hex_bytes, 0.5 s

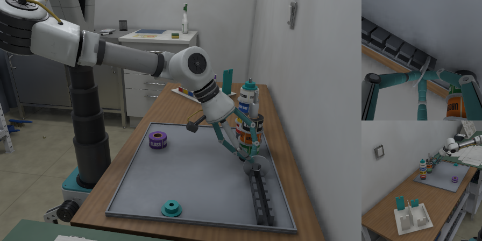R 188 395 618, 57 82 -7, 12 0 99, 1, tips 0 -7 199, 5 4 199, -5 4 199. Base. Camera 466, 0 42 91, 100 -1 0

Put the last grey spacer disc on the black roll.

61B85851AA6E71F542DC480084D7D779F7C77C88647C77BB800800800
